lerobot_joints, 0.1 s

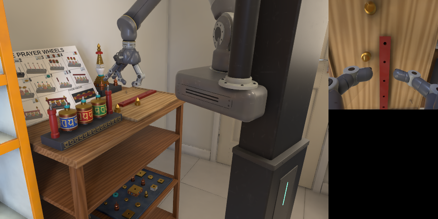R joints 26 41 38 105 -48 51 -1, 607 32 100, 4 2 -100, 95 30 4, 38, tips 0 -32 157, 30 125 157, 0 29 161, -30 125 157. Torso joints 833. Base. Camera -381 669 396, 71 -62 -34, -65 -76 2
{"j1.pos": 26.2, "j2.pos": 41.3, "j3.pos": 37.7, "j4.pos": 105.0, "j5.pos": -48.0, "j6.pos": 50.6, "j7.pos": -0.9, "grip.pos": 25, "thumb_x.pos": 0.0, "thumb_y.pos": -31.7, "thumb_z.pos": 157.5, "index_x.pos": 30.3, "index_y.pos": 124.5, "index_z.pos": 157.2, "middle_x.pos": 0.0, "middle_y.pos": 29.1, "middle_z.pos": 160.5, "ring_x.pos": -30.3, "ring_y.pos": 124.7, "ring_z.pos": 156.9, "t1.pos": 832.7, "forward.pos": 0.0, "left.pos": 0.0, "turn_left.pos": 0.0}

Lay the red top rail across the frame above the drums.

{"j1.pos": 28.6, "j2.pos": 45.9, "j3.pos": 35.4, "j4.pos": 101.0, "j5.pos": -49.5, "j6.pos": 49.2, "j7.pos": -6.3, "grip.pos": 25, "thumb_x.pos": 0.0, "thumb_y.pos": -31.9, "thumb_z.pos": 157.6, "index_x.pos": 30.3, "index_y.pos": 123.9, "index_z.pos": 157.5, "middle_x.pos": 0.0, "middle_y.pos": 29.2, "middle_z.pos": 160.4, "ring_x.pos": -30.3, "ring_y.pos": 124.6, "ring_z.pos": 157.0, "t1.pos": 832.7, "forward.pos": 0.0, "left.pos": 0.0, "turn_left.pos": 0.0}
